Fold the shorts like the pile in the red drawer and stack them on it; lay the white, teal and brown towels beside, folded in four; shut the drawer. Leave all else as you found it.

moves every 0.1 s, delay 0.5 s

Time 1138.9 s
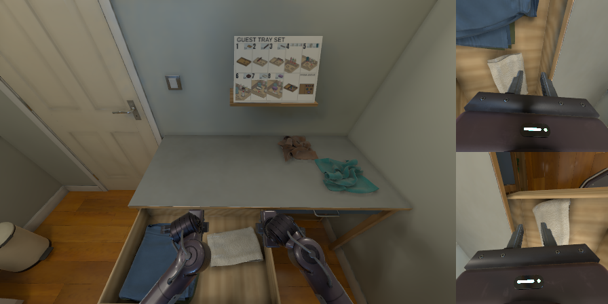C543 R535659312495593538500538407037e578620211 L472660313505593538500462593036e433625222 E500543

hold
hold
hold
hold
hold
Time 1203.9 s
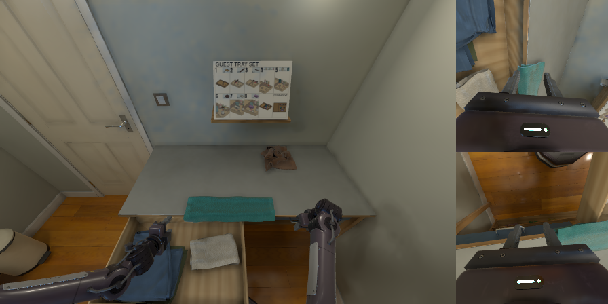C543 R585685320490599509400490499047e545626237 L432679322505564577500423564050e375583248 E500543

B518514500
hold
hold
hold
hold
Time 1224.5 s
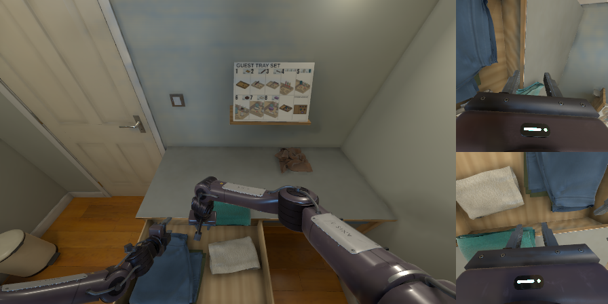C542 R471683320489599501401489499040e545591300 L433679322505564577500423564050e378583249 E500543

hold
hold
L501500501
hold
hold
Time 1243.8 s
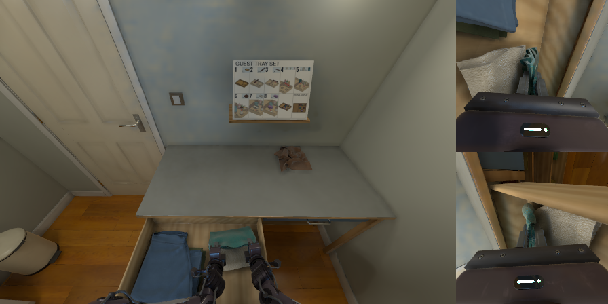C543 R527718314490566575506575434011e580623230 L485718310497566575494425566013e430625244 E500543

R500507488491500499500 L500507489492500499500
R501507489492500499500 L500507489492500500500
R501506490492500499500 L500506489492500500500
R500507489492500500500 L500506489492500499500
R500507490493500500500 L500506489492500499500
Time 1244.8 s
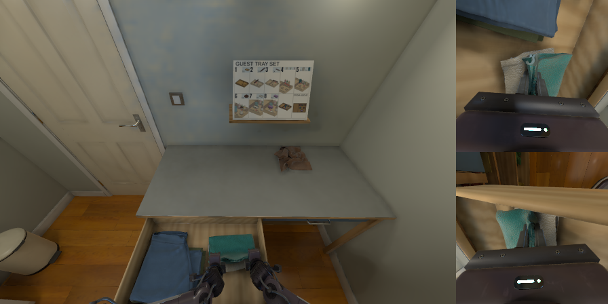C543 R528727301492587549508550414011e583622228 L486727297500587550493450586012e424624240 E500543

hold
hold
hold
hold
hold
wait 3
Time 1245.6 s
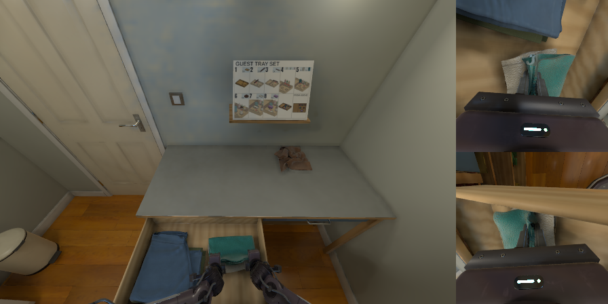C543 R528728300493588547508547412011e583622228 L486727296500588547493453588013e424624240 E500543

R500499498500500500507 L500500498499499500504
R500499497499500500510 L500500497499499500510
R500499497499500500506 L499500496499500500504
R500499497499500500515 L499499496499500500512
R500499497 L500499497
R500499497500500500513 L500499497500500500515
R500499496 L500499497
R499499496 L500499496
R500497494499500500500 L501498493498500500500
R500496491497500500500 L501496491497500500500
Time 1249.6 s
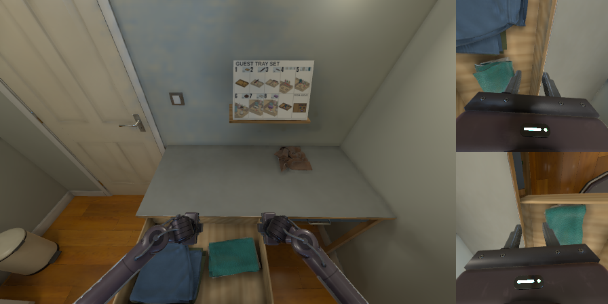C543 R540680318495593537500537407044e588619222 L465680318506592538500462593044e406617229 E500543

B501490500
B502480500
B504469501
B505460501
B505453500
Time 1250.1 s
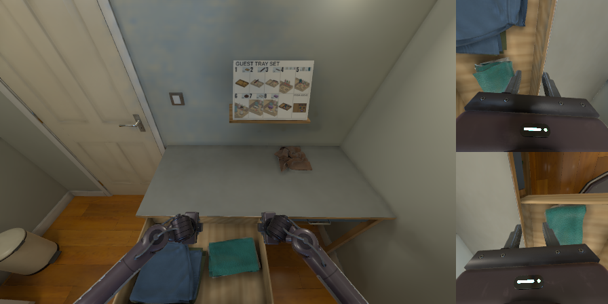C543 R540680318495593537500537407044e588619222 L465680319505592538500462593044e406617229 E500543

R502500499500500500500 B506447500
L499499498 B507443501
B507442501
B507442500
B507442500
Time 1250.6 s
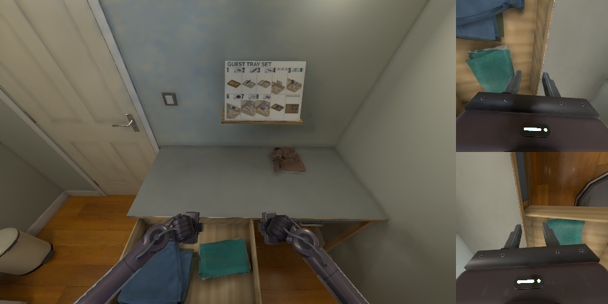C543 R541680319495593537500538407044e587619221 L466680319505592538500462593044e405617229 E500543

B506445501
B506451501
B505458500
R497499499 B504467500
B503476500
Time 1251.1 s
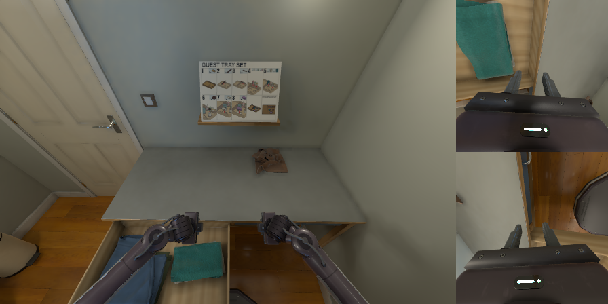C543 R540680318495593537500537407044e585619222 L465679318505592538500462593044e403617229 E500543

B502486500
hold
B505500500
B513501500
B522500500
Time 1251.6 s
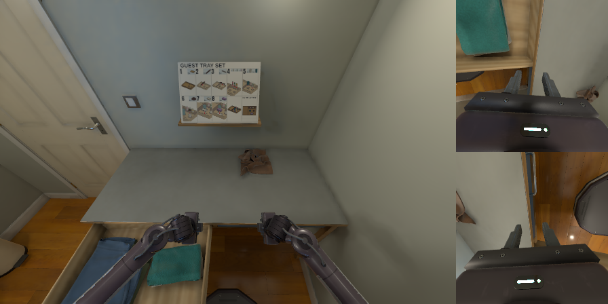C543 R539680318494593537500537407044e585619222 L464679318505592538500462593044e403617229 E500543

B529499500
B536498500
B542499500
B547499500
B550499499
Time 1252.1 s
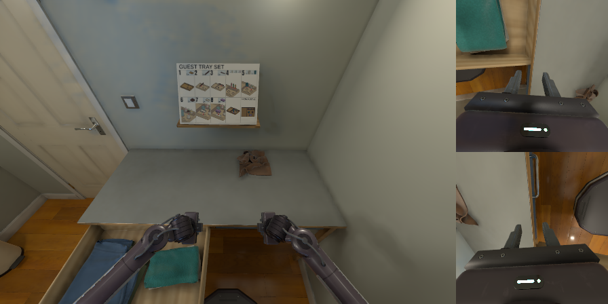C543 R540679320495592538500538407044e589619223 L465679320505592538499462592044e407617230 E500543

B552499499
B553499500
B553499500
B552499499
B550499499
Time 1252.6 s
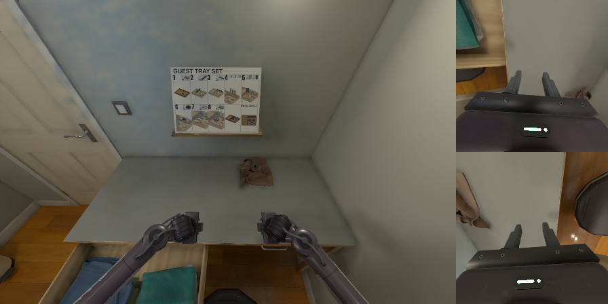C543 R540680319495593537500538407044e588619220 L465679319505592538500462592044e406617227 E500543

B546500500
B541500500
B535499500
B529499500
B521500500
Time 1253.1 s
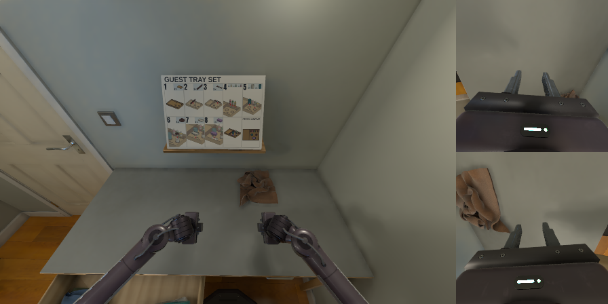C543 R540680318495593537500537407044e588619219 L465679318505592538500462593044e406617226 E500543

B513500499
B506500500
hold
hold
hold
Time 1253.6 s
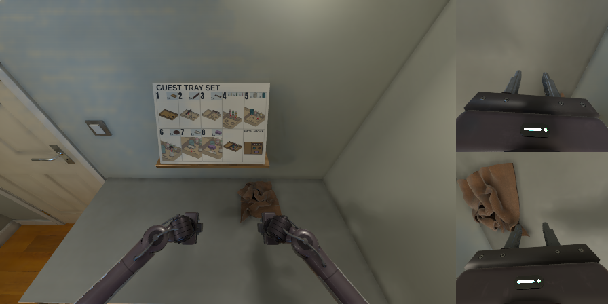C543 R540680318495593537500537407044e589619219 L465679318505592538500462593044e406616227 E500543

hold
hold
hold
hold
hold
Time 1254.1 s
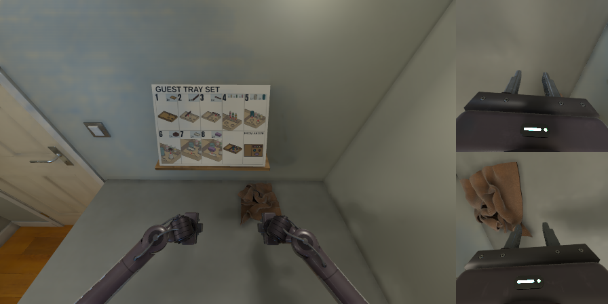C543 R540679318495593538500538407044e589619222 L465679318505592538500462592044e406617229 E500543

hold
hold
Le495497508
Le489493515
Le487491518
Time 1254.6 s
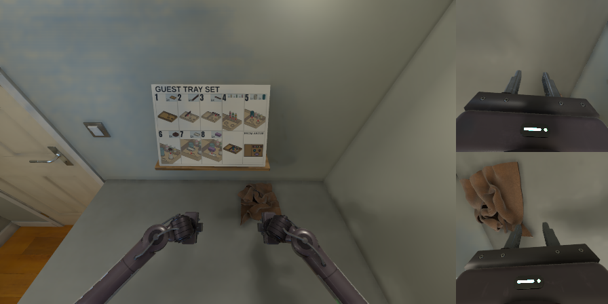C543 R540680318495593537500537407044e588619222 L465679318505592538499462593044e406617229 E500543

L500499499500499500500e488492518
R501499499 L503499500500493498500e496498511
R503499500 L507500501500487496500
R504499500 L509500500500484496500
R504499499 L509500500501483496500
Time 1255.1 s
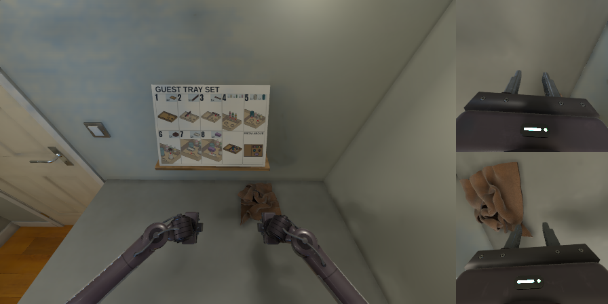C543 R540680318495593537500537407044e588619222 L465680318505592538500462592044e404615232 E500543

R503499499 L509499501501483496500
R503500500 L508499502500483496500
R503500500499500500500 L508500501500483496500
R503499500 L507500501501483496500
R503499500 L508499501501483496500
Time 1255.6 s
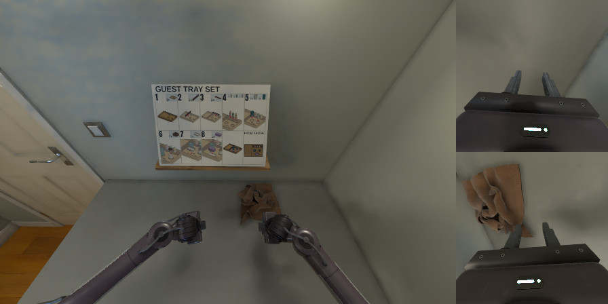C543 R541679319495593537500537407044e588619222 L468679319502592539479462590044e403614237 E500543

R503499500 L508499501501483496500
R503499500 L508500500500483496500
R503499500 L508500501500483496500
R503499500 L508500501501483496500
R503499500 L508500501501484496500
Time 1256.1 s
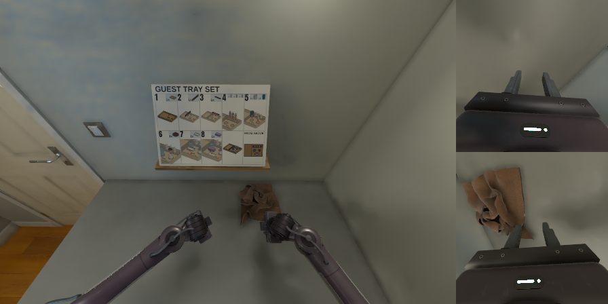C543 R543679319495593537500537407044e587619221 L472680320496592540447464577044e407617238 E500543

R503500500 L508500501501483496500
R503500500499500500500 L508499500500483496500
R503499500 L508499500500483496500
R502498500 L508500500501483495500
R502499499 L508500501501483496500
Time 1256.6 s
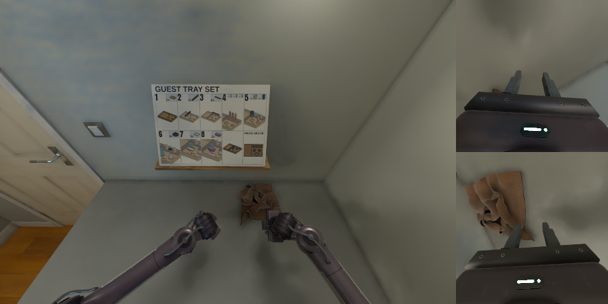C543 R544679320495593537500537407044e586620221 L476680321490592538423469555044e412619242 E500543

R503499500 L508500501500483496500
R503499500 L508500500500484496500
R503499500 L508499500501484496500
R503499500 L508499501501483496500
R502499500 L508500500500483496500
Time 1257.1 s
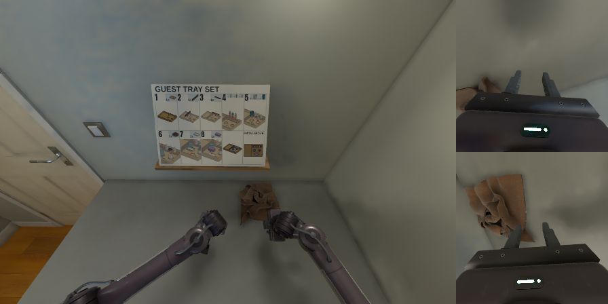C543 R546679320495593536500536407044e585620220 L481680322486593535406476526044e418621246 E500543

R502499500 L508500500500483496500
R503499500 L508500500501483495500
R503499500499500500500 L508500500501483495500
R502499500 L508500500501483496500
R502499500 L508500501500483496500
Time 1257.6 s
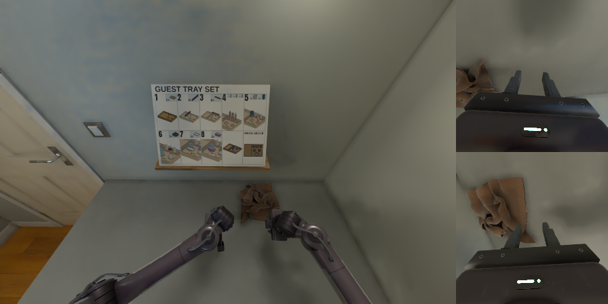C543 R548679321495593536500536407044e584620220 L486680323482594530402483494044e425622250 E500543

R503499500 L508499501500483496500
R503499499 L508499500501483496500
R502499500 L508500500501483496500
R502499500 L508500500500484496500
R503499500 L508500500500485496500
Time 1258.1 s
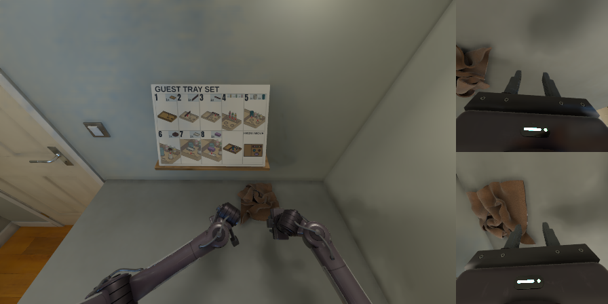C543 R549679321495594535500535406044e583621221 L491681323481595525408492461044e432623253 E500543

R505499500499501500500 L511500501500496497500
R507498499 L514501502499510498500
R508498499 L514502502498516499500
R508499499 L514501502497517499500
R508499500499500500500 L514502502497517499500
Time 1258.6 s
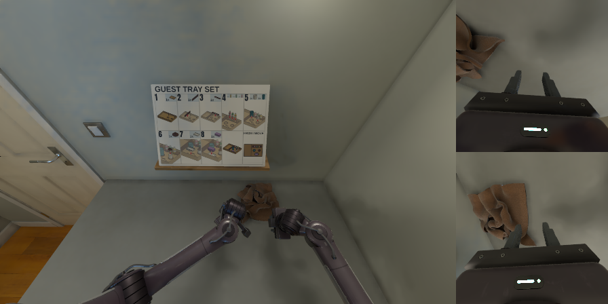C543 R551678322495594535500535406044e582621220 L496681324481596519425498434044e439623255 E500543

R508498500 L515502502498517498500
R509498501499500500500 L514501502498517498500
R508498500 L514501502498517499500
R508498500 L514502502498517499500
R509498500499500499500 L515502502498517499500
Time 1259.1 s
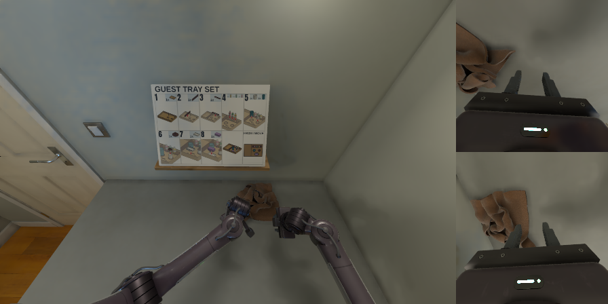C543 R556678322495594534499534406044e581622220 L503682326488598518413498450044e446624254 E500543

R508498500 L515502502497517499500
R508498500e493502504 L513501502497516499500
R505499499e494502503 L508500500499510499500
R500499499500500500500e498501503
R499499499e500500503
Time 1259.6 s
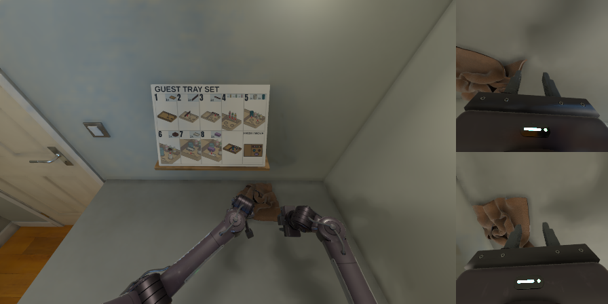C543 R561677323495595532499532405044e578623221 L512683328496599517402499481044e452624253 E500543

Re500500502
hold
hold
R499499499 L499499500
hold
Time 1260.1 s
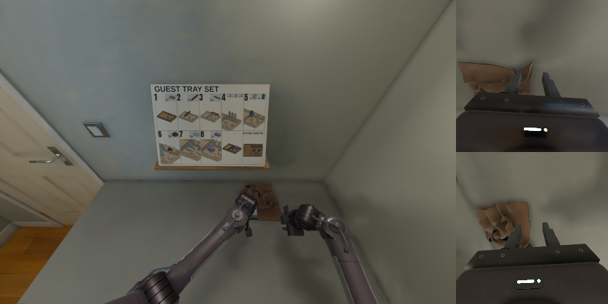C543 R564677323495595531499531405044e576623222 L517684328500599514400500501044e456623253 E500543

L498499500
hold
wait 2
L494507502499500499500
L490514505498500498497e500499502
R499499500 L488517506497500497500e499498504
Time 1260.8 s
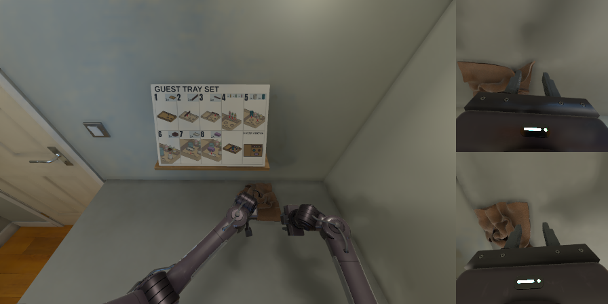C543 R564677323495595531499531405044e576623222 L517684329500599514400500500044e456623254 E500543

L488516507498500497500e499498505
L493509504e497499506
Le495499509
L499499499e494498510
Le495497511
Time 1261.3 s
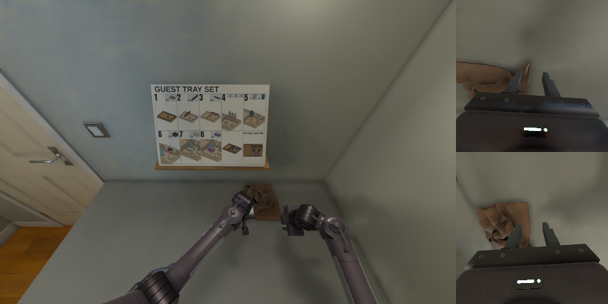C543 R564677323495595531499531405044e576623222 L514688330502599512400502500044e456623254 E500543

Le496496512
Le496495513
R499499499 L496503501499500499500
L492510504498500498500e499497509
L492513504498500498500e500496510
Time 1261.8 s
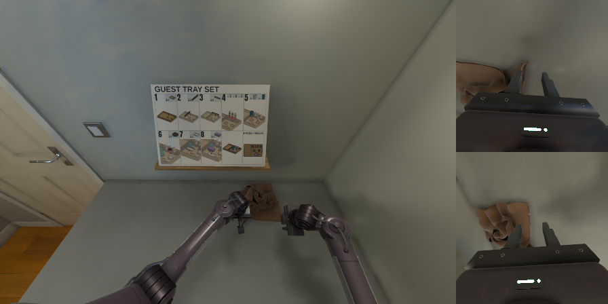C543 R564677323495595531499531405044e576623222 L512692332503599511400503500041e453622257 E500543

L496511502e502496507
L500508500499500500500e504497506
L501507499
L502505499499500500500
L504502499
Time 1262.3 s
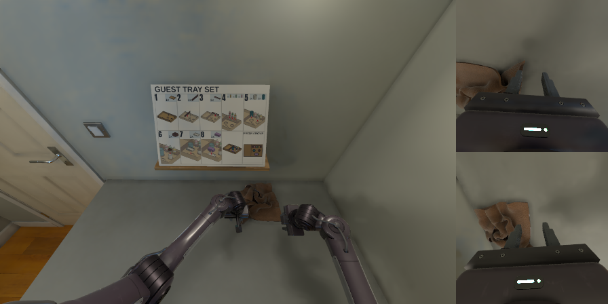C543 R564677323495595531499531405044e576623222 L510695333505599509400505500041e451620262 E500543

L507500500
L508500499
L508500499
L507499499
L507499499
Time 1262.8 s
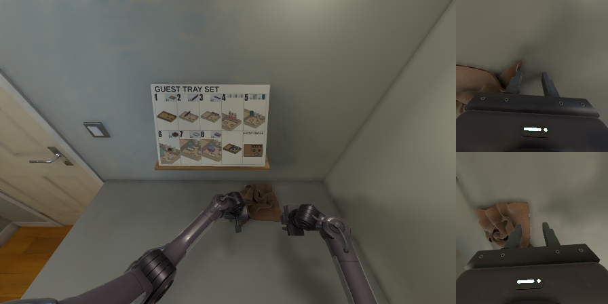C543 R564677323495595531499531405044e576623222 L510699334505600507400505500041e452619265 E500543

L508500499
L508499499e506494508
L507499499e505494509
L505500499e505495506
hold
